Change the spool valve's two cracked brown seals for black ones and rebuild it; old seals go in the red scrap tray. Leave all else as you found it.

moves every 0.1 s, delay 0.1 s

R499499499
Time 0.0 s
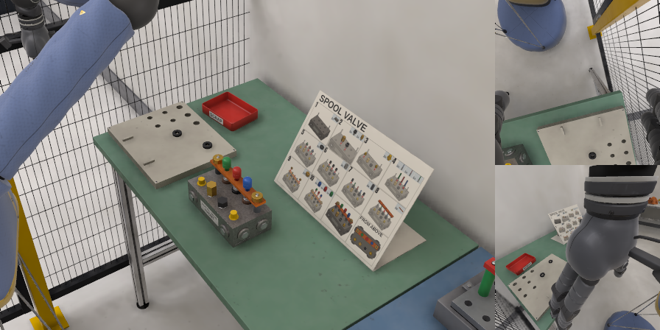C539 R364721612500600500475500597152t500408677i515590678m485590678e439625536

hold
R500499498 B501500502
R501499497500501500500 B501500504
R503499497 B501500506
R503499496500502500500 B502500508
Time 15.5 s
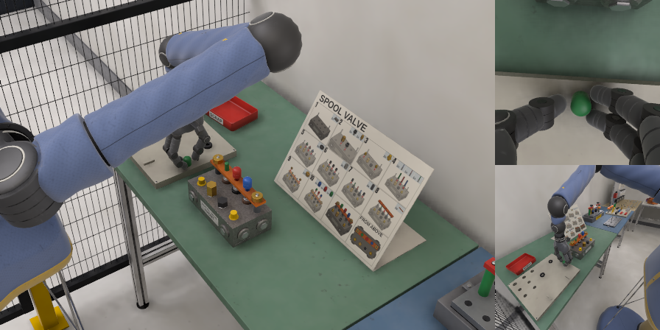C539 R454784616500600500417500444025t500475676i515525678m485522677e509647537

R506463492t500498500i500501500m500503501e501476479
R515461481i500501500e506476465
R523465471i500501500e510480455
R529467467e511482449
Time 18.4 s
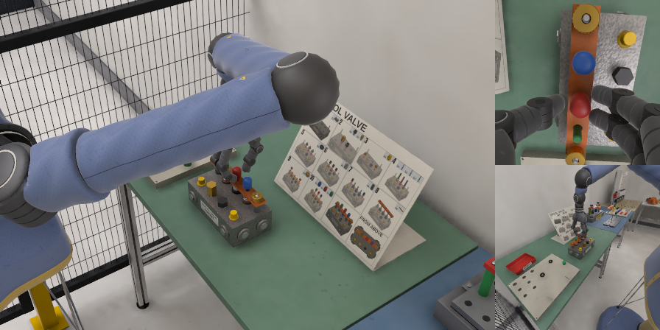C539 R491762572500600500417500444025t500475676i515523678m485523678e519636475

Rt500504500i500495500m500494500
Rt500504500i500495500m500495500
Rt500504500i500495500m500494500
Rt500499500i500495500m500500499
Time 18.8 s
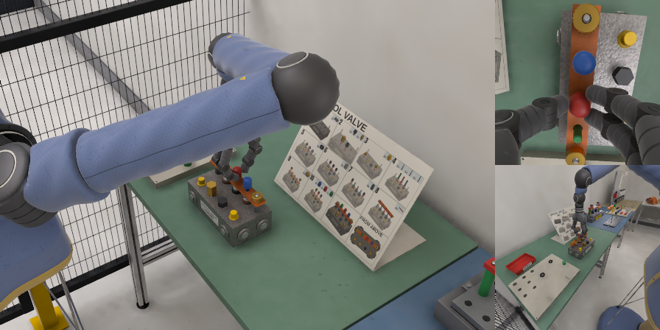C539 R491762572500600500417500444015t500480677i515517678m485518679e519636475

Rt500511495i500491496m500490496
Rt500524489i500482492m500481492
Rt500527487i500481491m500479491
R499497500t500523490i500484493m500482493
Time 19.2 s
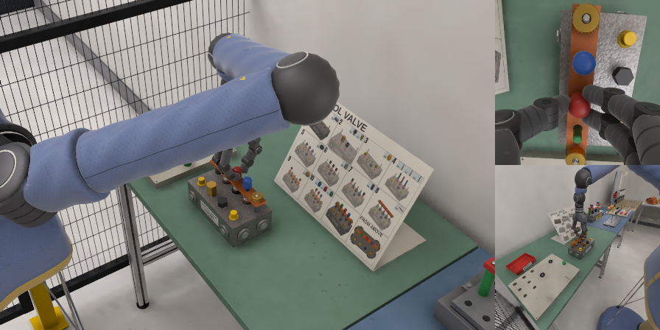C539 R491762572500600500417500444011t500482676i515515678m485516678e519636475

R498494500
R498492500
R498490500e498495497
R499489500e497494497
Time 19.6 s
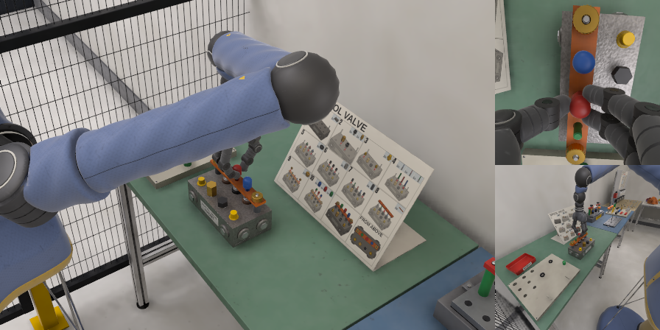C539 R491759572500600500417500444011t500482676i515515678m485516678e519635475

R499484500e497493495
R499481500
R498482500
R498487500
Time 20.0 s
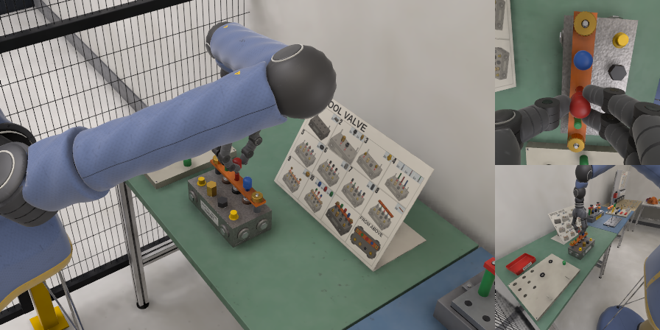C539 R491753572500600500417500444011t500482676i515515678m485516678e517631473

hold
hold
hold
hold
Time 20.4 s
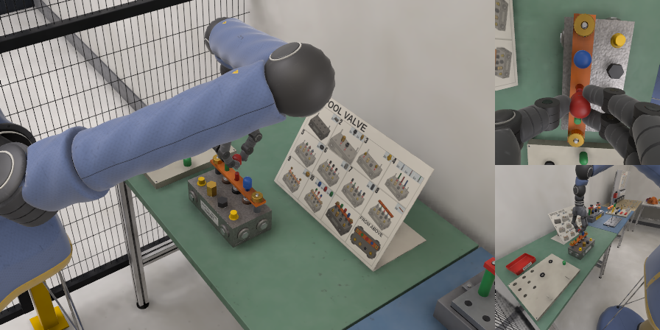C539 R492751572500600500417500444011t500482676i515515678m485516678e517630473

R493499506t500520491i500485494m500483493
R488499513t500516493i500488495m500486495
R480500523t500514495i500490496m500488496e498497527
R472501531t500512495i500491496m500489496e497496537
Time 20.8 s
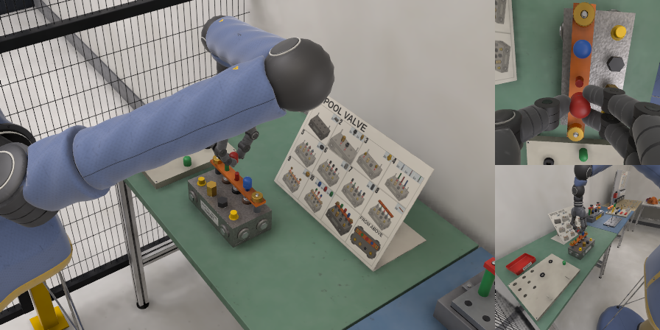C539 R487752577500600500417500444011t500482676i515515678m485516678e516629480

R467505537t500511496i500492497m500490496e496499546
R465509540t500511496e496503550
R466514539e496508550
R467519537t500512495e495511549
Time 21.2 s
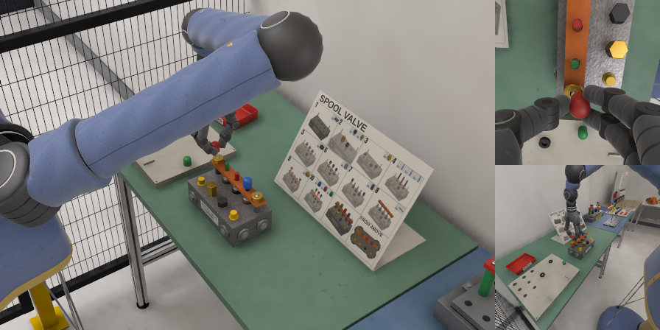C539 R473756594500600499417500444012t500482676i515516678m485516678e513629503

R467523536t500513495i500491496m500489496e494515550
R468524537i500490496e494518549
R468525536e492519548
R469525536i500491497e490520547
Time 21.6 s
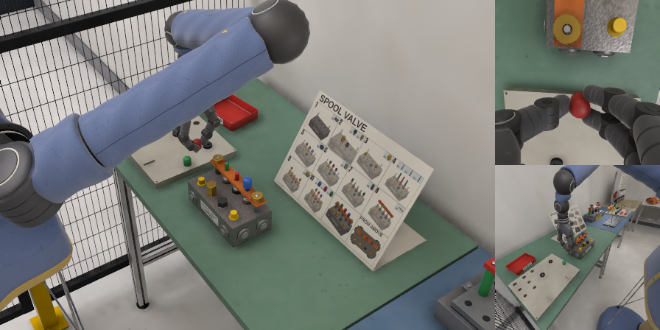C539 R460767610500600499417500444012t500482676i515515678m485516678e509635526

R470524533e489520543
R473521529e489519538
R480515522e492515527
R487509514e495511517
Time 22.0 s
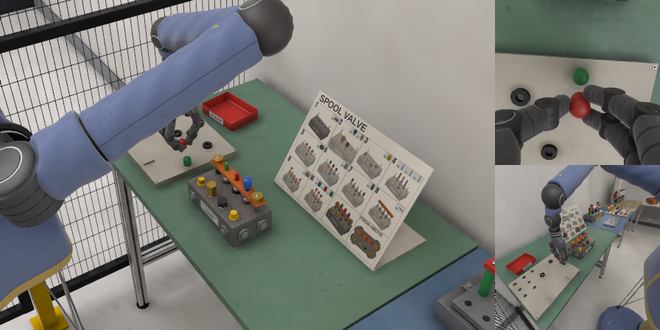C539 R449776623500600499417500444012t500482676i515516678m485516678e503642543

R494503506e499505506
hold
R499499500
hold
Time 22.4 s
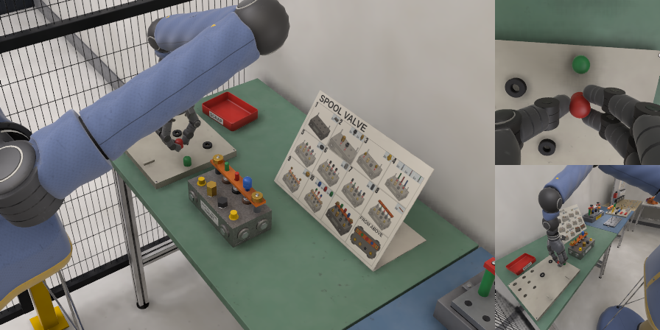C539 R447777624500600500417500444012t500482676i515516678m485516678e503643545

hold
hold
R498504500
R498511500
R499517500
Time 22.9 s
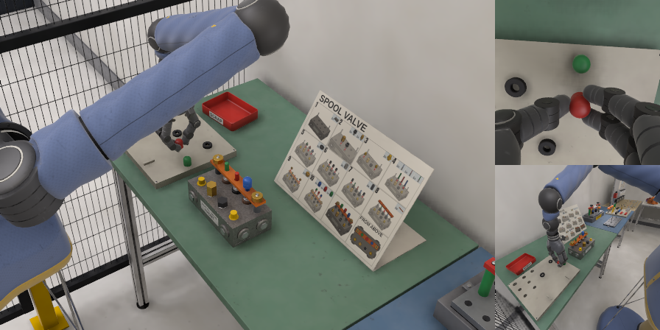C539 R447779624500600500417500444012t500482676i515516678m485516678e503645546

R499519500
R499516500
R498510500t500509496i500493497m500492497
R498503500t500503499i500498499m500497499
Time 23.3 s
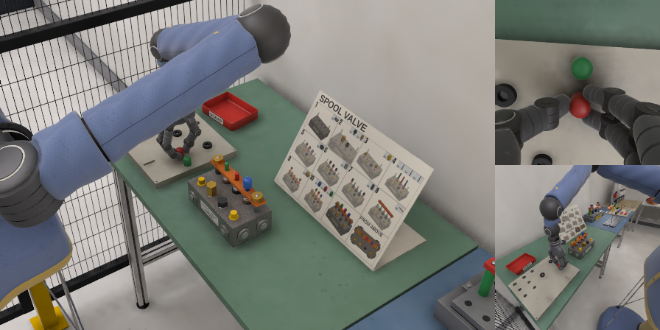C539 R448787624500600500417500444012t500482676i515516678m485516678e504650548

Rt500499500i500501500m500501500
Rt500498500i500502500m500502500
Rt500497500i500504500m500504500
Rt500497500
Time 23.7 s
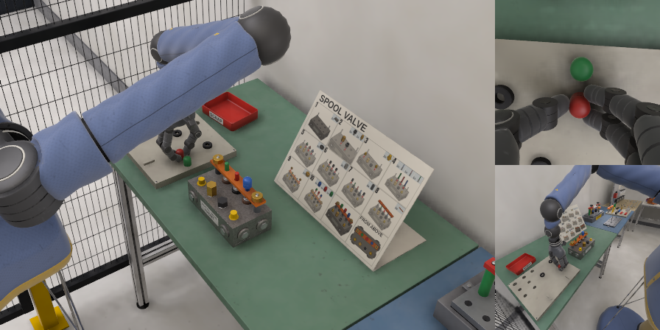C539 R447787624500600500417500444016t500479676i515517678m485518678e504650548

Ri500503500m500504500
Rt500497500i500503500
hold
Rm500502501
Ri500502501m500502501
hold
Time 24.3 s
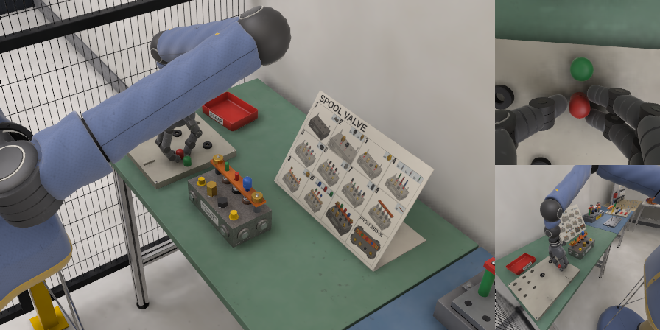C539 R447787624500600500417500444022t500476676i515521678m485521678e504650548

Rm500501500
R499498500t500501500i500499500m500499500
R499493500i500501500m500501500
R499484500t500500501i500501500m500502500e499490495
R501473497t500498501i500503501e500483489
R505465491t500497500i500504500m500504500e503478480
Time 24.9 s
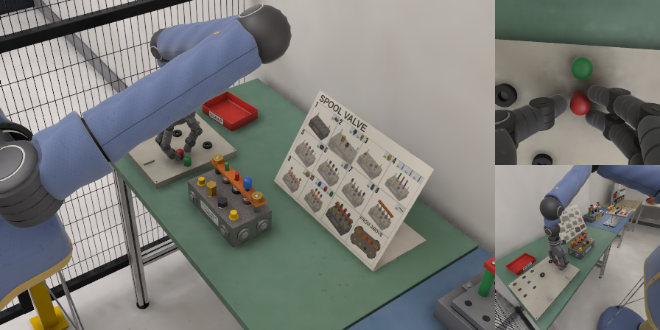C539 R448783624500600500417500444023t500476676i515522678m485522678e503645545

R515466479i500503500e510479467
R525472468t500498500e516484456
R529475463e516485451
R529475463e514485450
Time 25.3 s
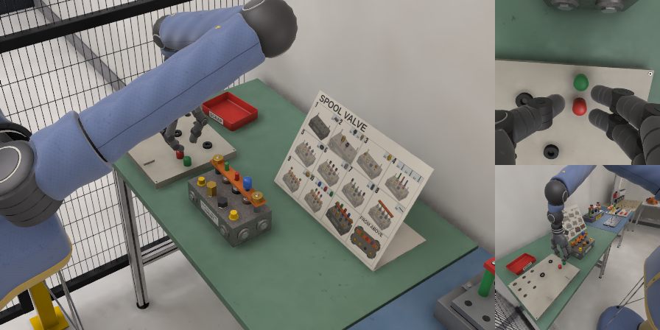C539 R456769614500600501417501444029t500474676i515525678m485525678e509636527

R529474464e512486449
R528475464e510488450
R529478463e509491449
R531482462e509494448
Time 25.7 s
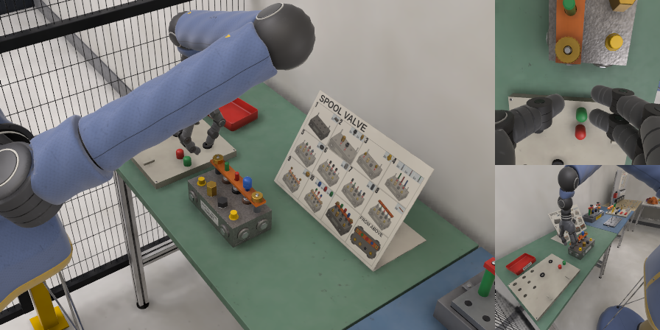C539 R469759598500600501417501444029t500473676i515525678m485525678e513631504

R532487460e508498447
R531491460e507502448
R532492460e506505448
R532493460e504506449
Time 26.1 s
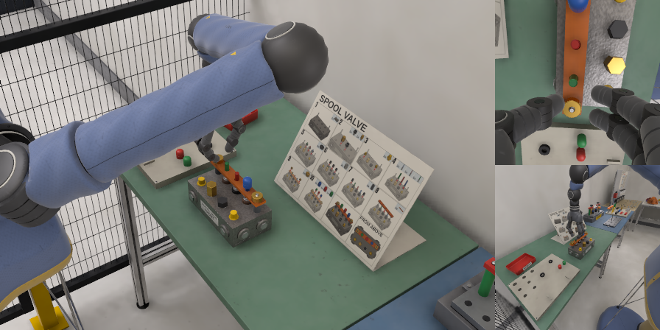C539 R483754580500600501417500444029t500473676i515525678m485525678e516631480

R529494462e502506452
R526495466e501507458
R519496476e500505470
R511497485
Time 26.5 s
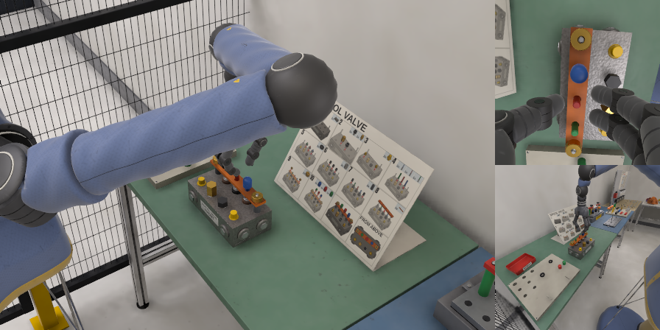C539 R496752564499600501417500444029t500473676i515525678m485525678e517633462

R505498494
R501498499
hold
hold
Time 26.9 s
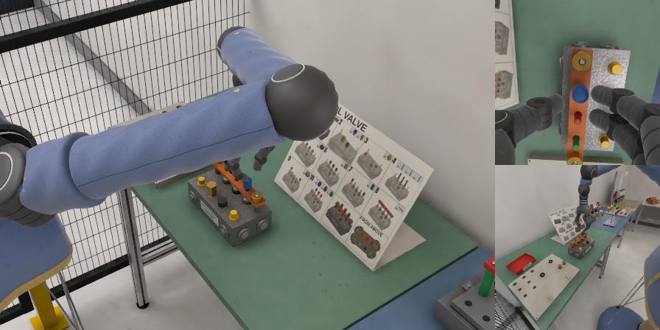C539 R499752562500600500417500444029t500473676i515525678m485525678e517633460

R498504500
R498510500
R498516500
R498519500
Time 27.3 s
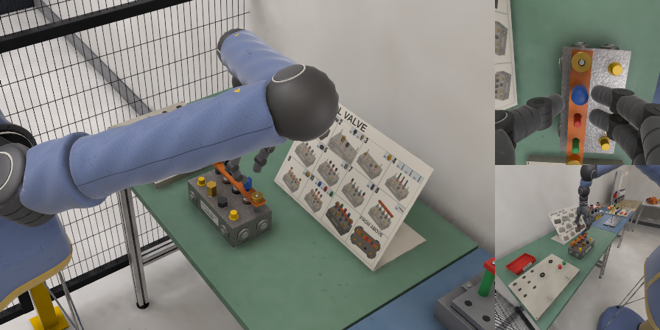C539 R499755562500600500417500444029t500473676i515525678m485525678e518635461

R498516500
R499510500
R498504500
hold
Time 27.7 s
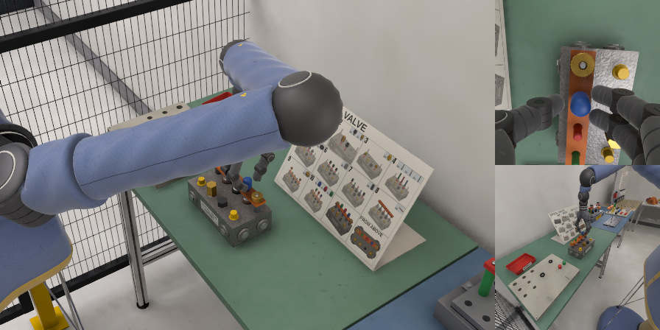C539 R498762562500600500417500444029t500473676i515525678m485525678e519638463

hold
Rt500504500i500496500m500497500
R499499500t500505500i500495500m500496500
Rt500505500
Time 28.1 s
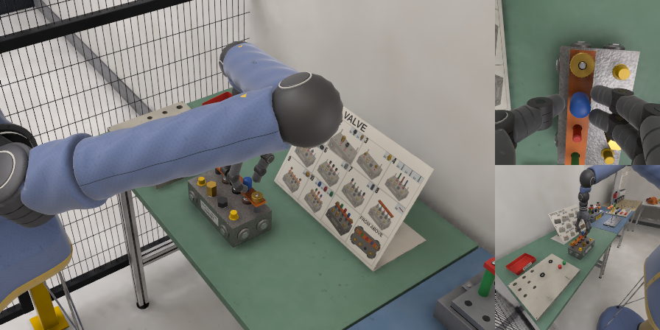C539 R498762562500600500417500444024t500476676i515522678m485523678e519638463

Rt500505500i500495500m500496500
Rt500505500i500495500m500496500
Rt500505500i500495500m500496500
Rt500499500i500495500m500496500
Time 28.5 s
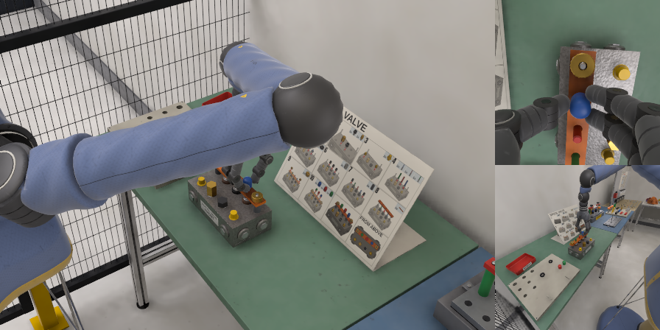C539 R498762562500600500417500444015t500481677i515518678m485519678e519639463

Rt500506497i500496498m500496498
Rt500519491i500487494m500487495
Rt500531484i500479490m500479491
Rt500532483i500477489m500476489
R499495500i500477489
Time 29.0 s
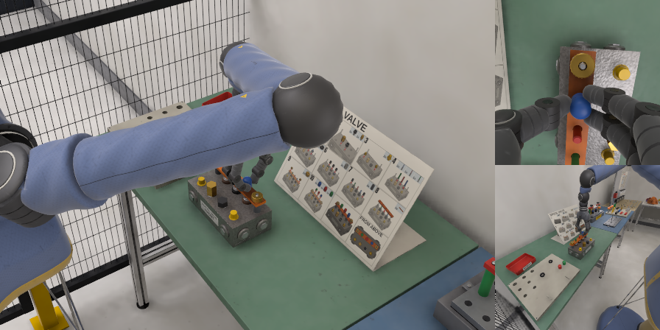C539 R498762562500600500417500444010t500484675i515515677m485518677e519639463

R499492500i500476489m500475489
R498490501e498495497
R498490500
R498486500
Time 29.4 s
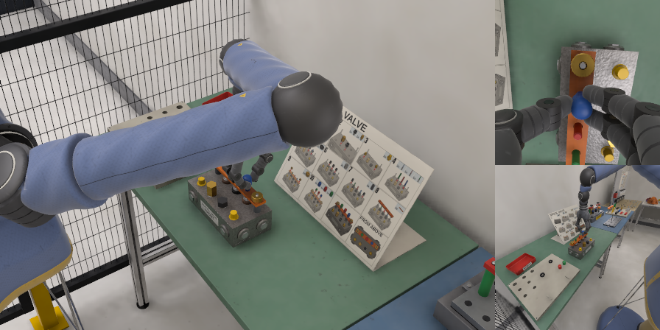C539 R498759562500600500417500444010t500484675i515515677m485518677e518636462

R498482500
R499481500
R499485500
R498491500
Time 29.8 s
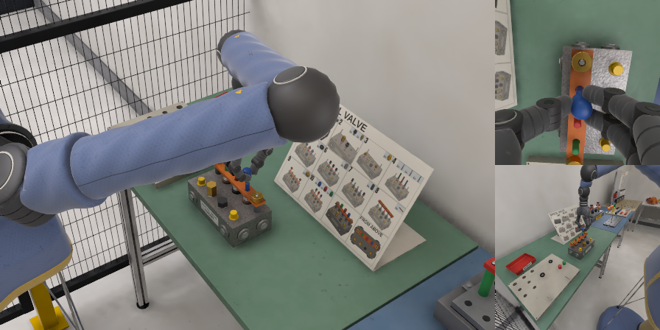C539 R498753562500600500417500444010t500484675i515515677m485518677e517634460

hold
hold
hold
R494499506t500525488i500480492m500479491
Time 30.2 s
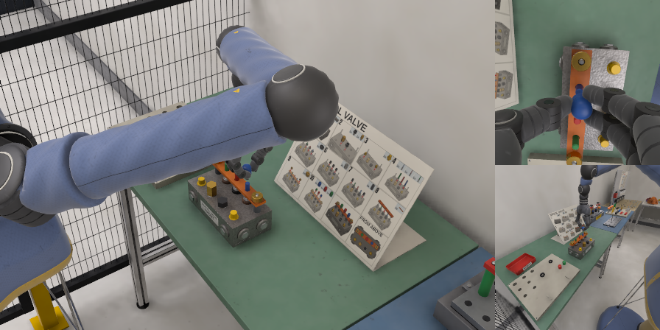C539 R498751562500600500417500444010t500484675i515515677m485518677e517633460

R489499513t500520491i500484494m500482493e500496515
R481499523t500518492i500486494m500485494e500494527
R474500531t500516493i500487495m500486495e500495536
R468501538t500515494i500489496m500487495e499496545
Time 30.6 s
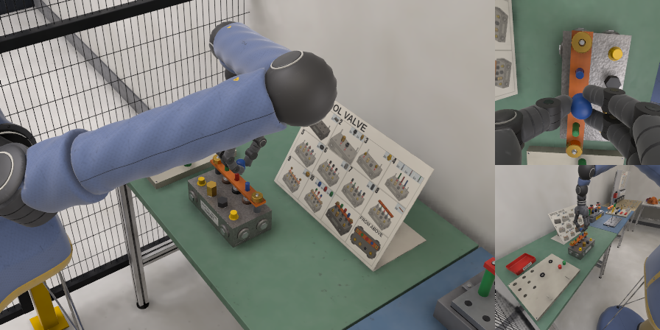C539 R491752571500600500417500444010t500484675i515515677m485518677e516630472

R466502541t500514494e498497548
R466504541t500513495i500490496m500488495e497499549
R466508540m500488496e496503550
R467513540t500512495i500491496m500489496e496507550
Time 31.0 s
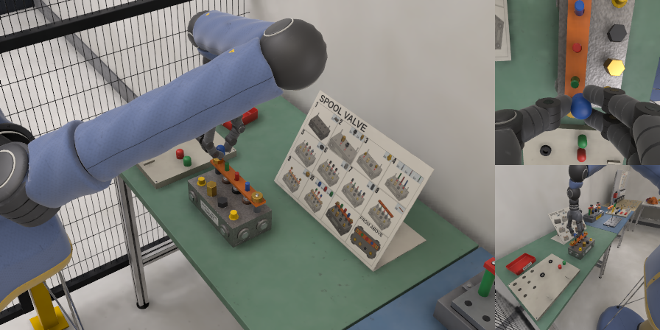C539 R477754589500600499417500444011t500483676i515515677m485518677e514628495

R467517540i500491497e495511551
R468519539e494513550
R467519539e492514549
R468519538e490514548
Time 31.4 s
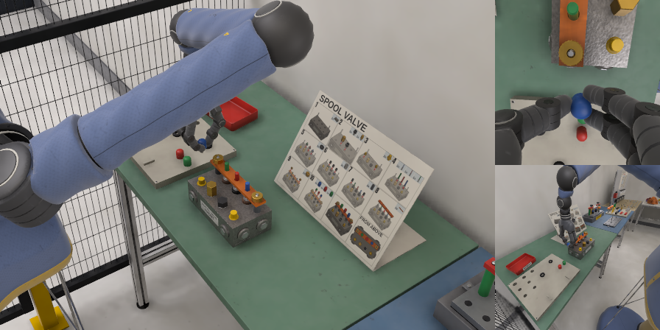C539 R464763606500600499417500444011t500483676i515516678m485518678e510633519

R468519538e489516547
R468519538e487518547
R468520538e485518546
R471518535e484517541
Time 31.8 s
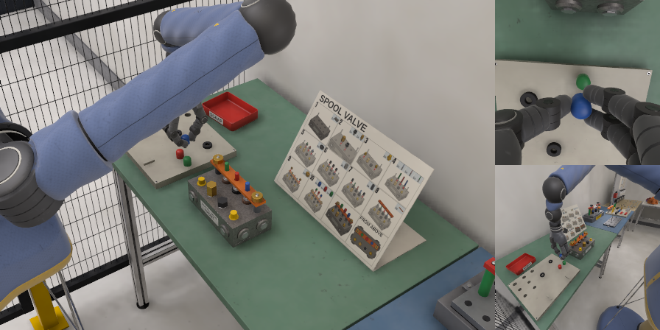C539 R450772623500600499417500444011t500483676i515515678m485518678e503639541

R474515531t500511496i500491497e485515535
R480511523e490514525
R487506515e493508516
R494503507i500492497
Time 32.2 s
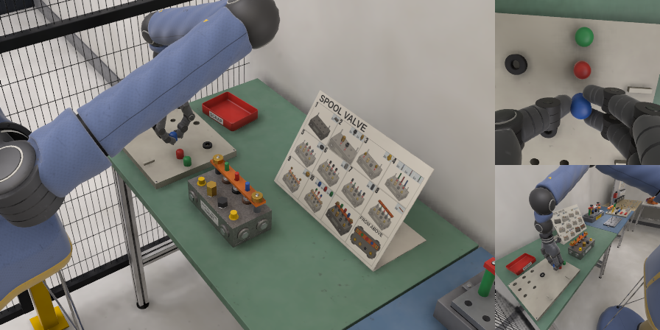C539 R442777633500600499417500444011t500483676i515515678m485518678e497643553

hold
hold
hold
R498505500
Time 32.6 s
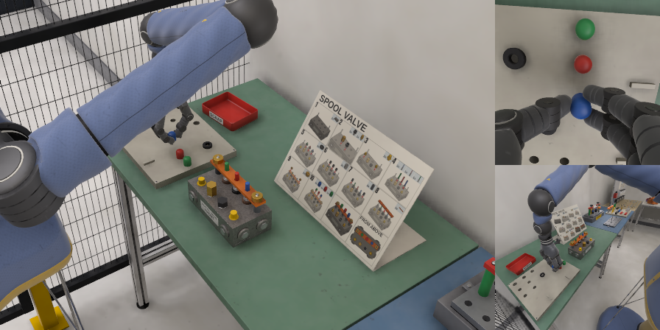C539 R442778634500600500417500444011t500483676i515515678m485518678e497644554

R498511500
R498517500
R499518500
R499515500
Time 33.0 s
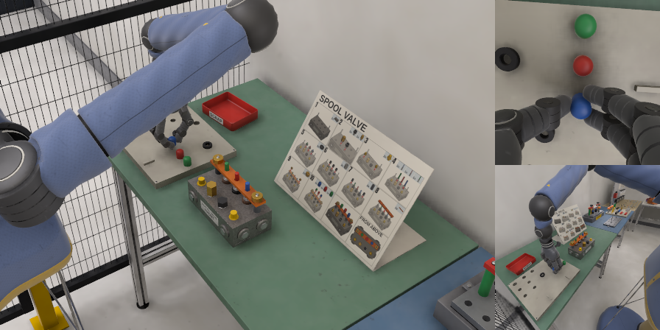C539 R442785634500600500417500444011t500483676i515515678m485518678e498649556

R499509500t500509497i500494498m500492497
Rt500503499i500498499m500497499
R498500500t500499500i500501500m500501500
Rt500498500i500502500m500502500
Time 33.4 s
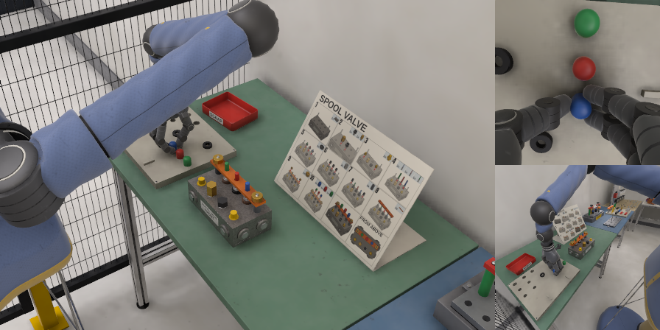C539 R442787634500600500417500444013t500482676i515516678m485519678e498650556

R499500500t500497500i500503500m500503500
Rt500497500i500503500m500503500
Rt500497500i500503500
Rt500497500i500503500m500502500
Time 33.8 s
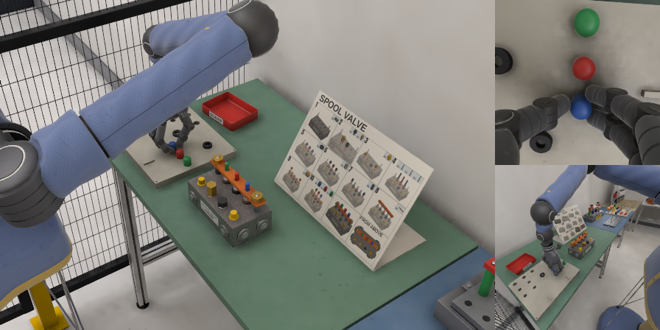C539 R442787634500600500417500444019t500479676i515519678m485522678e498650556

hold
Rt500498500
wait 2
R499493500t500496501i500505501m500504501
R499485500i500506501m500505501
R501474498500502500500t500498500i500503500m500501500e501484490
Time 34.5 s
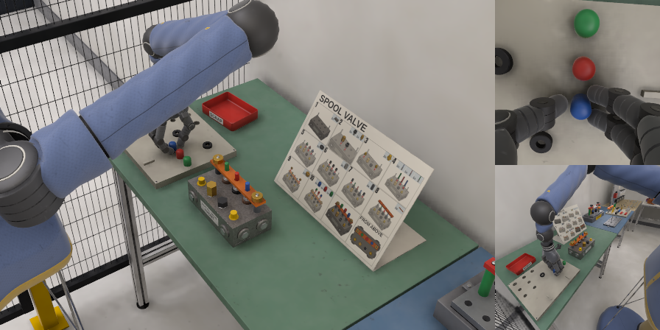C539 R442785634500600500417500444025t500476676i515522678m485524678e498649556

R504467493500504500500t500496500i500505500m500503500e503479484
R512470483500509500500t500496500e510484475
R521478474499514500500i500503500e518491466
R526484469499517501500e520495462
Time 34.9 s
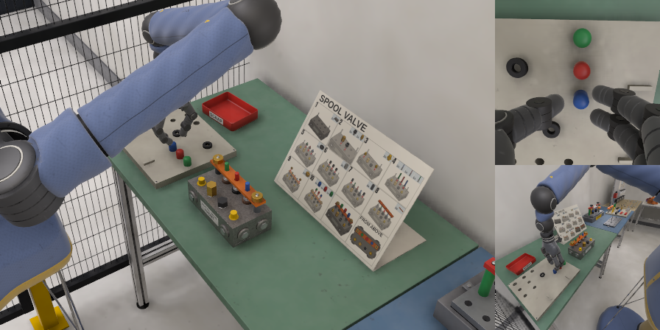C539 R446774629500600501412501453034t500471677i515528678m485528678e502641545

R526484469500517500500
R525483469500517500500
R524483470499518500500
R525483470499517500500e514495460
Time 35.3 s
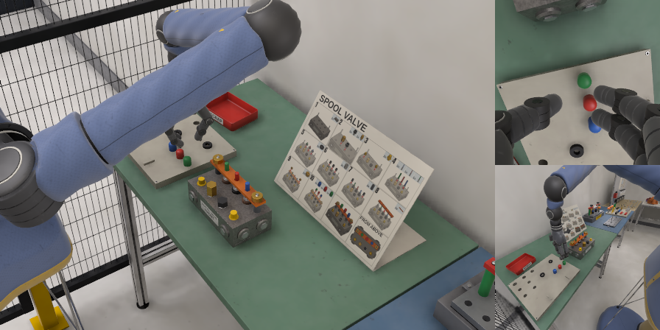C539 R458767615500600501403500477035t500471677i515528678m485528678e510639527

R525483470499517500500e512493459
R525483469499517500500e511495459
R524485469499517500500e510497460
R523486472499516500500
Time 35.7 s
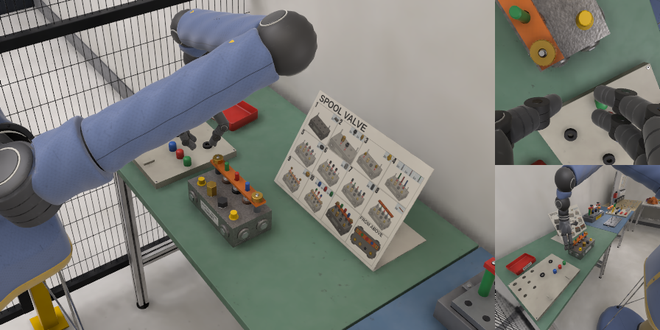C539 R469760602500600501400500502035t500471677i515528678m485528678e515636508

R521488476499514500500
R514492482499510499500
R508495489499506499500
R503497495
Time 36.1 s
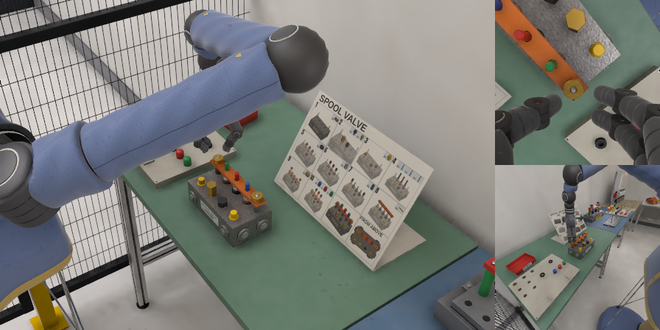C539 R477756592500600500402500521035t500470677i515528678m485528678e517636497

R500498499500501500500
hold
hold
R499503500
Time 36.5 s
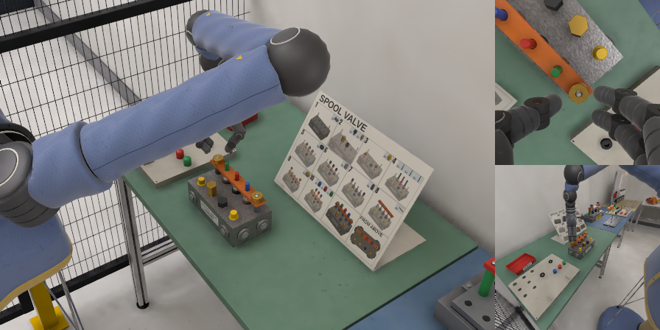C539 R478756591500600500403500523035t500470677i515528678m485528678e518636496

R499508500
R499514500
R499517500e503510504
R499515500
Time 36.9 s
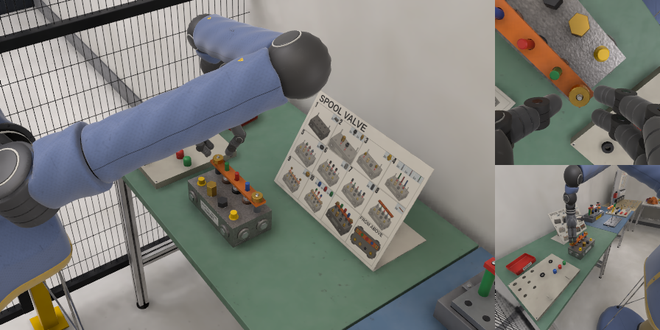C539 R478761591500600500403500523035t500470677i515528678m485528678e519639498

R498509500
R498504500
hold
hold
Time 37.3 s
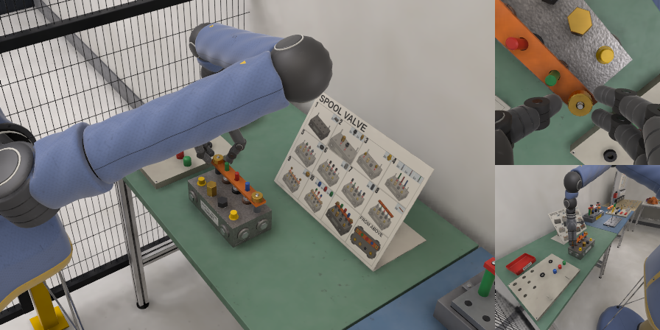C539 R478765591500600500403500522035t500470677i515528678m485528678e519641499

Rt500504500i500496500m500496500
Rt500505500i500495500m500495500
Rt500505500m500495500
Rt500505500i500495500m500495500
Rt500501500i500495500m500495500
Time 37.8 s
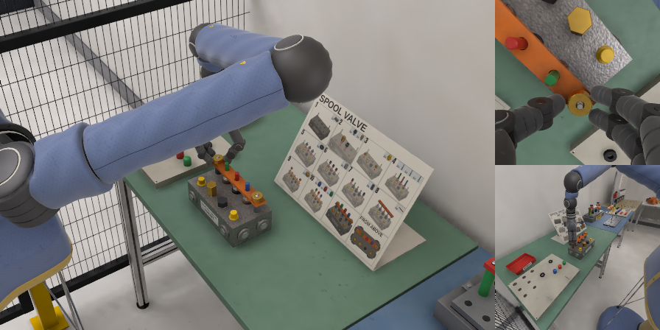C539 R478765591500600500403500522026t500475677i515523678m485523678e519641499

Rt500499500i500495500m500495500
Rt500503499i500499499m500498499
Rt500510497i500496498m500495498
Rt500517494i500491496m500490496
Rt500521492i500486495m500486495
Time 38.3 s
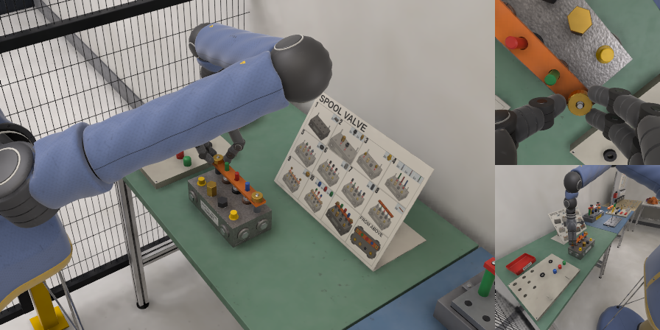C539 R478765591500600500403500522021t500477677i515521678m485520678e519641499

Rm500486495
Rt500519492i500485495
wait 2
R498498499499483500500
R498498500499465500500e498496502
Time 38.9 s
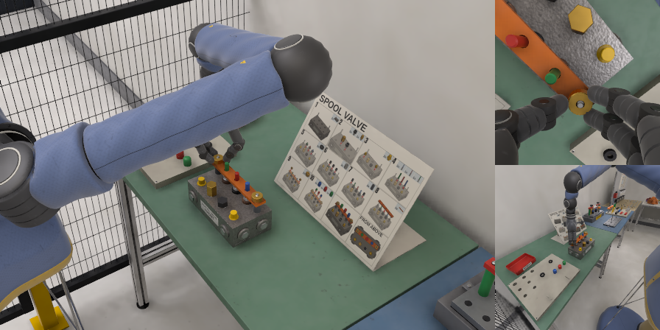C539 R478765592500600501402500519018t500479676i515520677m485518677e519640499

R499498500499458500500
R498498500500457500500e497494501
R498498500500457500500
R499498500500460500500
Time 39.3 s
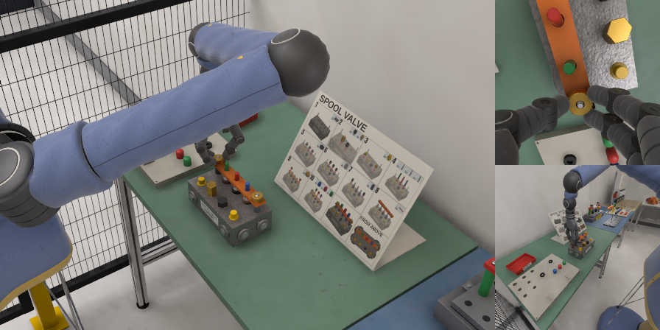C539 R478765592500600500409500458017t500480676i515520677m485518677e517637500

R499498500500475499500
R499498499500491499500
hold
hold
